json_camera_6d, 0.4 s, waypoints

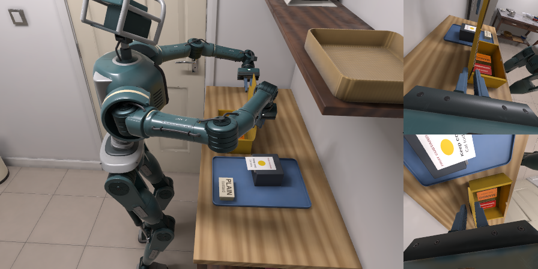R 226 -40 1164, 0 52 85, -100 -4 2, 19. L 241 -229 1451, -3 91 -41, -100 -3 2, 14. Base. Camera 1750, 2 -78 -62
{"right": {"position": [0.226, -0.040, 1.164], "rotation": [-0.051, 0.853, -0.519, -0.999, -0.045, 0.024], "gripper": 0.019}, "left": {"position": [0.241, -0.229, 1.451], "rotation": [-0.008, -0.406, -0.914, -0.999, -0.025, 0.021], "gripper": 0.014}, "base": [0.000, 0.000, 0.000]}

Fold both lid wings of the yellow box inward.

{"right": {"position": [0.224, -0.036, 1.172], "rotation": [-0.079, 0.852, -0.518, -0.997, -0.062, 0.050], "gripper": 0.000}, "left": {"position": [0.239, -0.218, 1.448], "rotation": [0.009, -0.406, -0.914, -1.000, -0.004, -0.008], "gripper": 0.001}, "base": [0.000, 0.000, 0.000]}
